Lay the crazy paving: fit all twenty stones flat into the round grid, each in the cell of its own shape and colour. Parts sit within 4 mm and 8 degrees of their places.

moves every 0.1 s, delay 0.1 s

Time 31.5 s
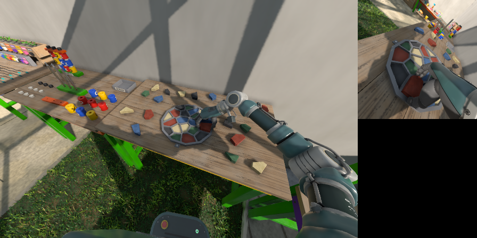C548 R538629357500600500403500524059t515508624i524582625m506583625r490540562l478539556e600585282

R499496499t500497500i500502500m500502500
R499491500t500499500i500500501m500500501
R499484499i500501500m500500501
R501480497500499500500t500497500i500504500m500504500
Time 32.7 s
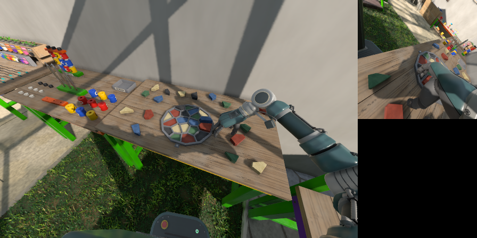C548 R562620332500600501401500485071t515504624i524590625m506590626r490540566l479539560e616578262

R549501446499475500500
R548503448499476500500
R542508454499479500500
R533512463499483500500
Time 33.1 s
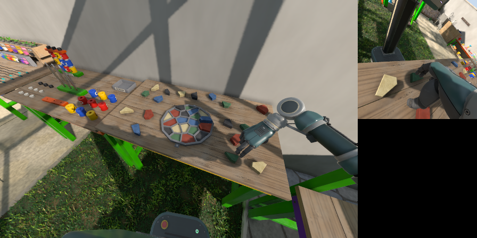C548 R582620310500600501412500452071t515504624i524590625m506590626r490540566l479539560e623572246

R521513476499489500500
R511511487499495500500
R504506495499498499500
R500502498
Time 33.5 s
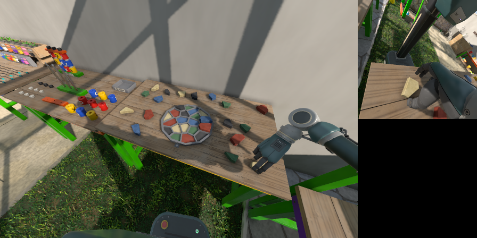C548 R591625302499600500419499441071t515504624i524590625m506590626r490540566l479539560e624571242

hold
hold
R499503499
R500507498500499500500t500501500
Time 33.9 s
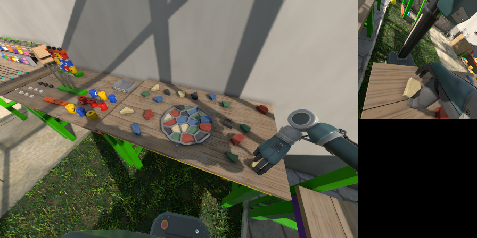C548 R591626302500600500420500441071t515504624i524590625m506590626r490540566l479539560e624571242

R500510498t500506500i500497500m500497499r500500499l500500499
R499510499t500503500i500498500m500498500r499500500l499500500
R499507499t500506500i500497500m500497499l500500499
R499505499t501514499i499493500m500493499r500500498l500501498
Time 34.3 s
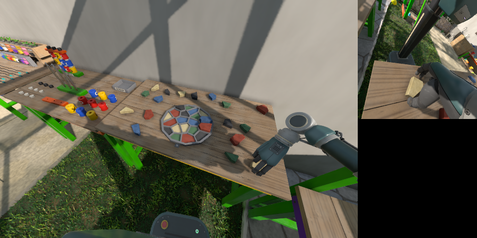C548 R591630301500600499420500440065t515507624i524588625m506588625r490540566l478539559e624573242

Rt500504500i500495500m500495500r501500500l501500500
R499501500t500497500i500495500m500495501
Rt500506500i500497500m500497500r500500501
Rt501521498i499493500m500493499r500500498l500500498
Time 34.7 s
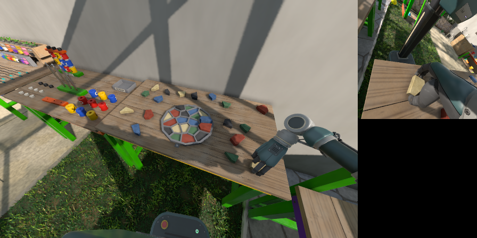C548 R591631302500600499420500440057t515510624i524582625m506583625r491540566l479539559e624573242

R499500499t502532494i499487499m500487497r500500497
Rt502531493i499484498m500485497r500500497l501500497
R499499499t502531492i499482497m500483496r500500497l501501497
R499495499t502530493r500500497
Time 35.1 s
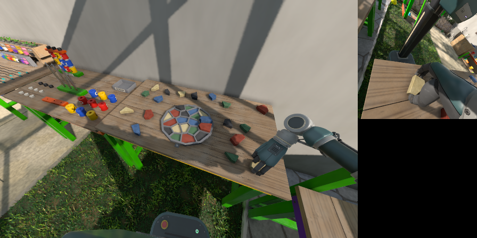C548 R591631302500600500420500440052t515515624i524582626m506583625r490540563l479539556e624573242

R499489499t502527494i499485498m500485497r500500497l500500498
R498481500t501524495i499488499m500488498r500500497l500500498
R496476501501502500500t501520496i499490499m500490498l500500498
R490474505500507500500t501517497i499492499m499492498r499501498l500501498
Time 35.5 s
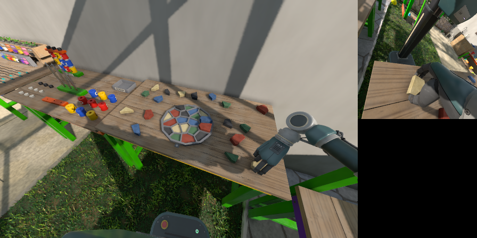C548 R591626302500600500420500440053t515514625i524581625m507582625r491540559l479540553e624571241

R481476511500513500500t501515498i499493499m499493499e500494506
R467482521500522500500t501515498r500501498l500501499
R455489529500531500500t501517497i499491499m500491498r500501499l500501499
R448495534500537500500t501520497i499489499m500489498
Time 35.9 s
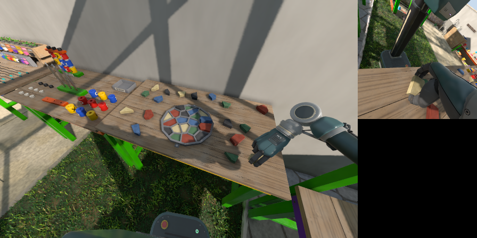C548 R581618308500600500408500461053t515514624i524582625m506583625r490541557l479541552e623571245

R444498537501540500500t501523496i499488499m500488498r500502499
R443499537501541500500t502524496
R442500537501541500500
R442500537501541500500t501523496e488509529
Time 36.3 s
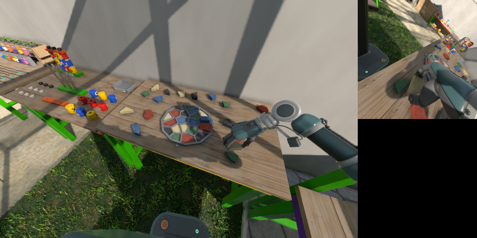C548 R559617323500600499401501517053t515514624i524581625m506582625r490543556l478541551e620576253

R442499538501540500500
R442499538502540500500
R442500538502541500500t501521497i499489499m500489498
R442501537502541500500
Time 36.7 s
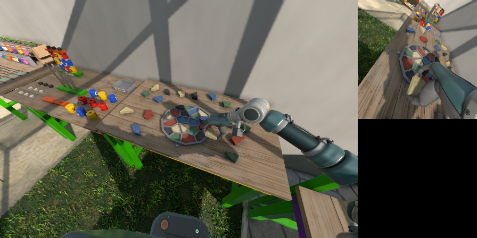C548 R535617339500600499427501568053t515514624i524581625m506582625r490543556l478541551e610580271

R444504537501540500500
R451507532501535499500
R460509525502528499500
R475508516502518499500
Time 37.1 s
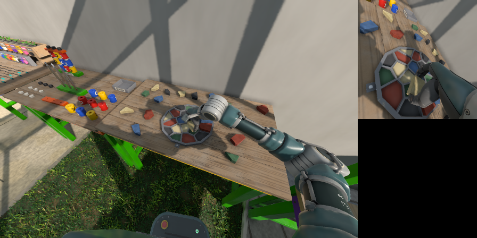C548 R514619353500600499471501596053t515514624i524581625m506582625r490543556l478541551e590587290

R487507508501510499500
R496504503
hold
hold
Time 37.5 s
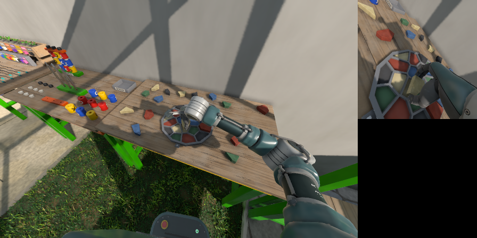C548 R509622356500600500483500599053t515514624i524581625m506582625r490543556l478541551e585589292

hold
R498503499
R498507499500499500500
R498510499
R499511500500499500500
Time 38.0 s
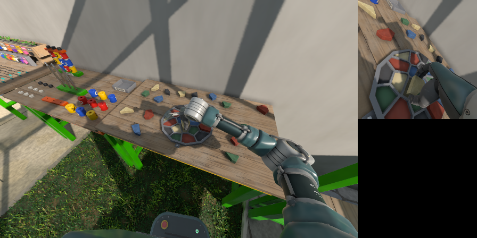C548 R509624356500600500482500598053t515514624i524581625m506582625r490543556l478541551e585590292

R499511499
R499510499t501516498i500492500m500492499
R499507499t500505500i500497500m500497500
R499504499t500501500i499500500m500499500
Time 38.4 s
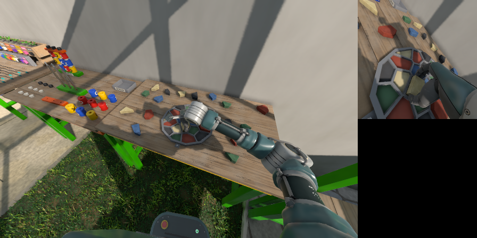C548 R509628356500600500482500598053t515513624i524581626m506582626r490543556l478541551e585592291

Rt500501500i499500500m500499500
R499500499i500499500r500497510l501498508
Rt500508499i500496500m500496499r500497509
Rt501515498i500492499m500493498r500499504l500499504
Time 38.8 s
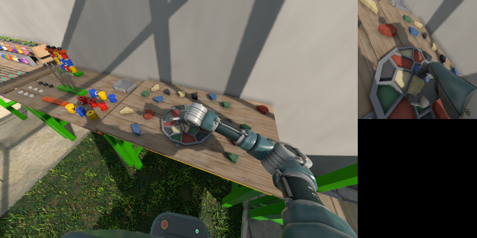C548 R509629356500600500482500598056t515512625i524582626m506583626r490540561l479540555e585593290

Rt501514499i500493500m500493499l500500499
Rt500504500i500498500m500498500r500500498
R499498500t500498500i500501500m500501500
R499495500t500498500i500502500m500502500
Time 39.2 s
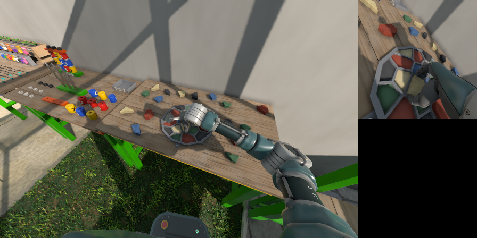C548 R509629356500600500482500598056t515512625i524582626m506583625r490540562l479539556e585593290

R499491499t500497500i500503500m500503500
R499486499t500497500i500503500m500503500
R502482499r500500501l500500501
R510482499500498500500r500500502l500500502e511488499
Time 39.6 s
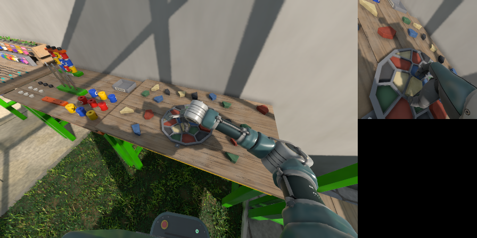C548 R509624356500600500482500598062t515508625i524585626m506586625r491540562l479539556e585591291

R522485500500496500500t500501500i500499500m500499500e521487492
R539491499500492500500t500501500i500499500r500500502l500500502e532488481
R553496499500489500500r500500502e540489470
R563499499500488500500e543487463
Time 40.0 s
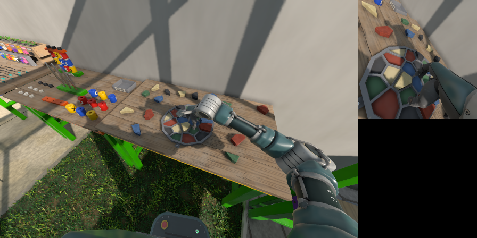C548 R524620356500600500472500596061t515509625i524585626m506585625r491540565l479539559e598586284

R566500500500487500500
R567500500500487500500
R567500499500486500500
R568499499500486500500
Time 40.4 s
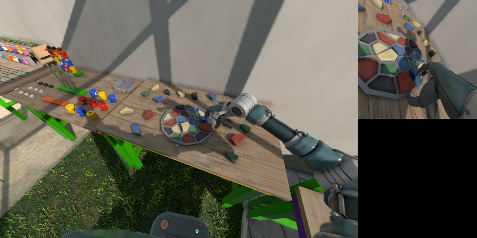C548 R552620357500600500454500589061t515509625i524585626m506585625r491540566l479539559e612580269

R568500499500486500500
R567501500500487500500
R565503500500487500500
R557507499500488500500
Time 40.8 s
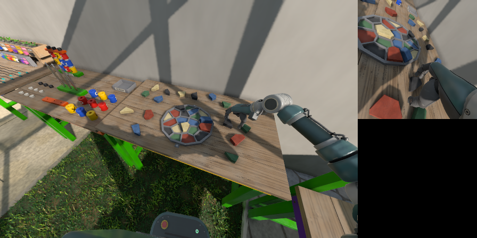C548 R581621357499600500438500578061t515509625i524585626m506585625r491540566l479539559e617577260

R545512499500490499500
R528513499500493499500
R513510499
R504505499
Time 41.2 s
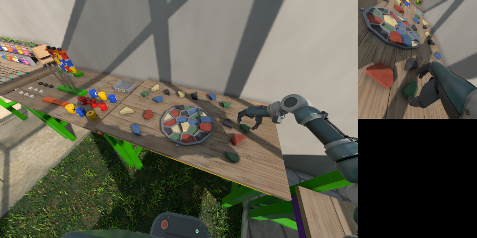C548 R595625357499600500430500572061t515509625i524585626m506585625r491540566l479539559e617578260

R500501499
hold
hold
R498503500
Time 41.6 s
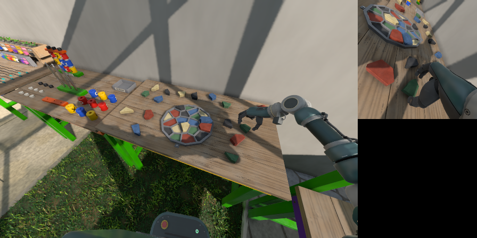C548 R595626357500600500430500572061t515509625i524585626m506585625r491540566l479539559e617578260

R498506500t500502500i500498500m500498500
R498508500t500506500i500497500m500497500
R499507499t500501500i500499500m500498500
R499506499t500504500i500498500m500497500
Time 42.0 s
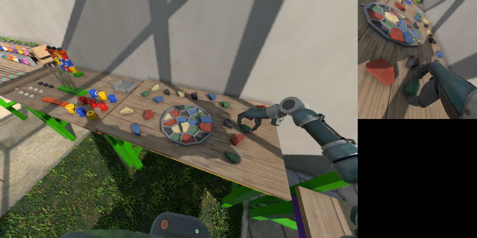C548 R595629357500600500430500572055t515512625i524582626m506583625r491540566l479539559e616579260

R499505499t500511499i499493500m500493499r499500498l500500498
R499503499t500504500i500495500m500495500r500500501l500500501
Rt500498500i500495500m500495500r500500501
R499500499t500504500m500498500l501500501
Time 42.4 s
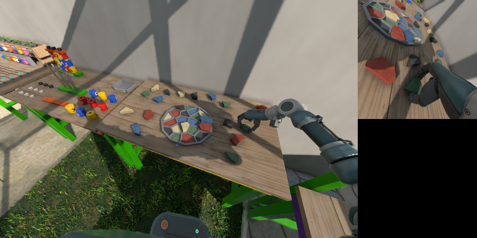C548 R595631357500600500430500572047t515516624i524577626m506578625r490540566l478539560e616580260

R499500499500499499500t501518497i499492499m500493498r500501498l501500498
Rt502531492i499487497m500489496r500500497e501496500
Rt503531491i499485497m500487496r500500497l500500497
Rt503531491i498483496m500485496r500500497
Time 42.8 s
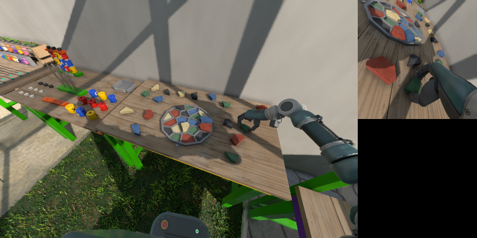C548 R595631357500600500430500571042t515519624i524575625m506577625r490540563l479539557e616579260

Rt502529492i498484497r500500497l501500498
R499495500t502527493i498485497m500486497r500500497l501501498
R499489499t502523494i498487497m500488497r500500497l501501498
R498481499t502518496i498491498m500491498l500500498
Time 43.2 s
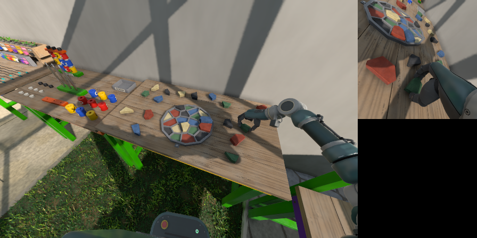C548 R595629357500600500430500571042t515519624i525575625m506577625r491540560l479540554e617578260

R496477498t501511498i498494499m500494499r500501497l500500498
R488475498500498500500l500500498
R478477496500495500500t501513498
R461483494500491501500t502518497i499491499m500491498r499501499l500501499
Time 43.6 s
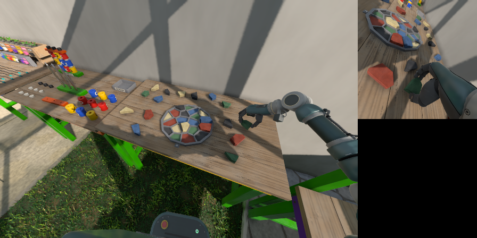C548 R590620356500600500427500569043t515518624i524575625m506577625r491541557l479540552e617575261

R447489492500489500500t502523495i499488498m500489497
R437495490500487500500r499501499
R433498489500486500500i498488498r500501499l500501499e491505515
R432500488500485501500t502522495e488506519
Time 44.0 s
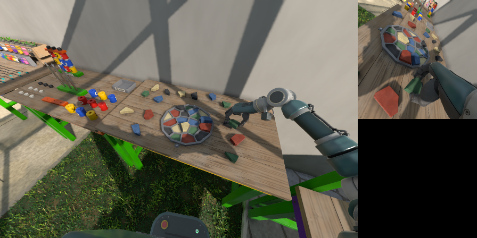C548 R566617352500600500416500555042t515519624i524575625m506577625r490542556l478541551e615577265

R432499489500485500500t501521496i498489498e485507522
R433499489500485500500t501520496r500501500e481509526
R433499489500485500500m500490498e479508527
R432499489500485501500t502519496i498490498
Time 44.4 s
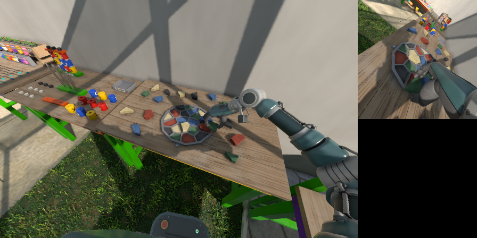C548 R539617348501600500406501535042t515519624i524575625m506577625r490543556l478542551e607580276

R432499489500486501500m501491498
R433502489500486500500t501518496
R436504489500486500500
R443507490500488500500
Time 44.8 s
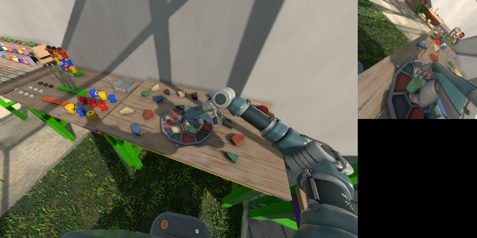C548 R511618343500600500401500515042t515518624i524575625m506577625r490543556l478542551e594584288

R454509492500490500500e472505519
R471509494500494500500
R485506497501497501500t501520496
R494504498
